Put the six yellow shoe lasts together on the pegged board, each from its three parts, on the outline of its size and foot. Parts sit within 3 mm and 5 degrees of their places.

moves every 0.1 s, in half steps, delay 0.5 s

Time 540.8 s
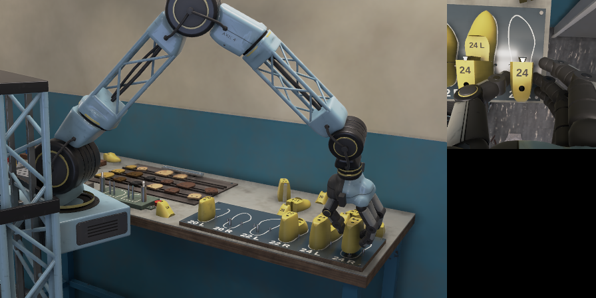C513 R588630582519593530584500446031t500472675i530538678m500526680r470538678e485495562

hold
hold
Rt500486500m500504500
Rt500483499m500505500
Rt500483499m500507500
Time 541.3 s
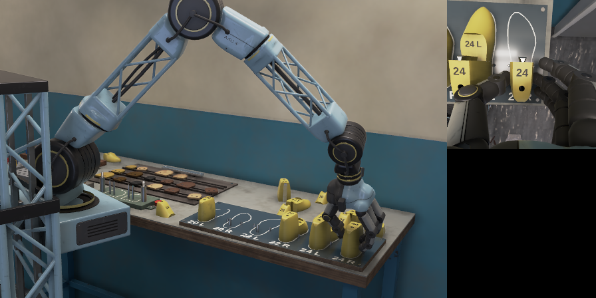C513 R588632582519593530584500446031t500472675i530538678m500526679r470538678e485495562

R500502500t500493500m500504500
Rt500503501m500500499
Rt500507501
hold
hold
hold
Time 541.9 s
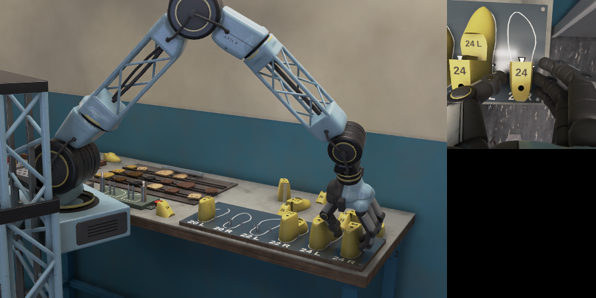C513 R588632582519593530584500446052t500457675i530538678m500531680r470538678e485495562

hold
R498480501t500498500i500499500m500506500
R501462502t500495500i500502500m500510500r500503500
R504446507498500501500t500491500i500506499m500512499r500506500
R511446515497498503500t500489500i500510499m500512499r500509500
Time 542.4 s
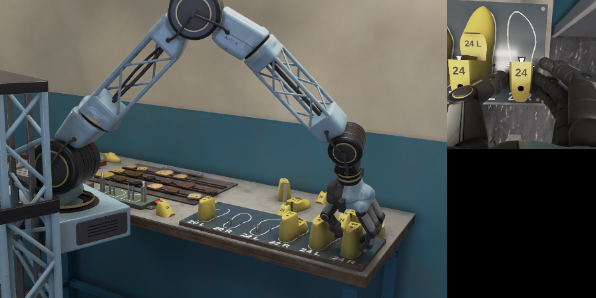C513 R588633582519593530584500446044t500463676i530538678m500531679r470538678e485495562

R528464542491492505500i500508500r500508500
R546484565486486509500m500505500e538526549
R565500593480482510500e561548562
R575502606476480512500e573562578
R580502613476478510500e575574594
R578506616476478510500e575588600
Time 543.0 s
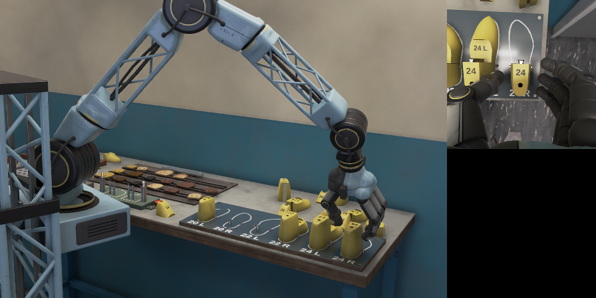C513 R590622584518594529585500447067t500454676i530545678m500544678r470544678e483492567

R572524601477482507500e569596594
R561542588478484505500e562598583
R541548558486488502500
R523542533492494500500
R507524510497498499500
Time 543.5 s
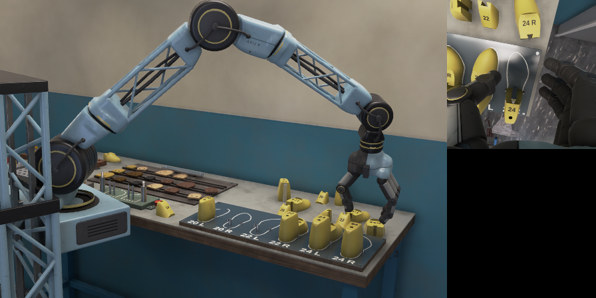C513 R607621608505599513593500462073t500451676i530547678m500547678r470547678e500509587

hold
hold
hold
R500514500
R500530500500502500500
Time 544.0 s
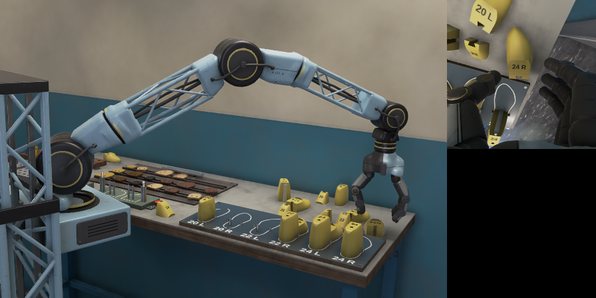C513 R618631624500600500596500472073t500451676i530547678m500547678r470548678e510527600

R500542500
R500540500
R498530501
R498522501
hold
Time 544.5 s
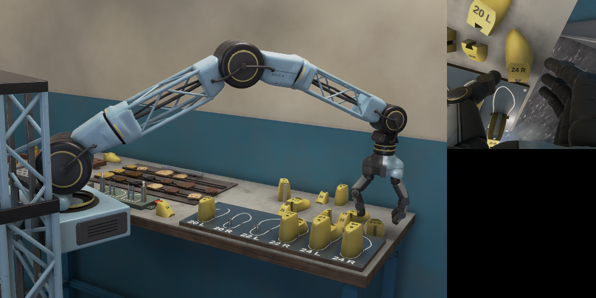C513 R618633625501600500596499472073t500451676i530547678m500547678r470548678e511527600

R500504500
hold
hold
Rt500509500m500489500
Rm500488501
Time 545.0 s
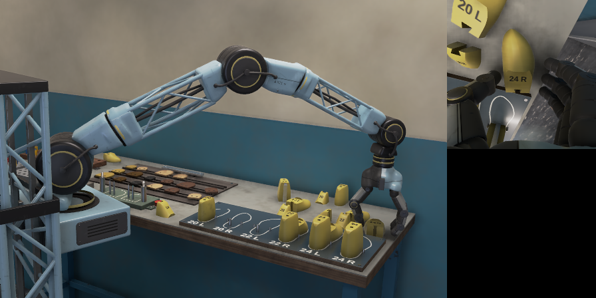C513 R618641625501600500596499472073t500451676i530547678m500547678r470548678e512530601

Rt500507500m500488500
Rt500504500m500489500
Rt500503500m500490500
Rt500502500m500491500
Rt500503500m500487498
Rt500504500m500486497
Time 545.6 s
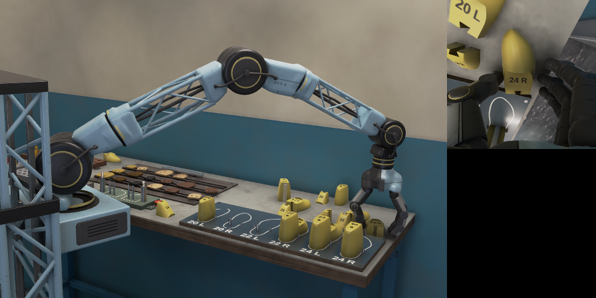C513 R618641625501600500596499472058t500457676i530547678m500538679r470548678e512530601

Rt500506500m500484496
Rt500509499m500484495
Rt500511498
Rt500514497
R500496500
R497482499
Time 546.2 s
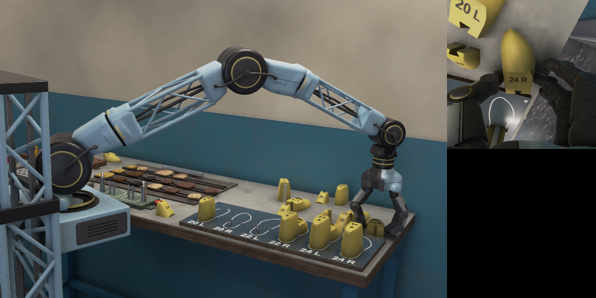C513 R618641625501600500596499472049t500456677i530547678m500528679r470548678e512530601

R496460495
R488430481500504500500
R475408462500510500500
R458404440500516500500
R446416422501522502500
R441448412501524502500
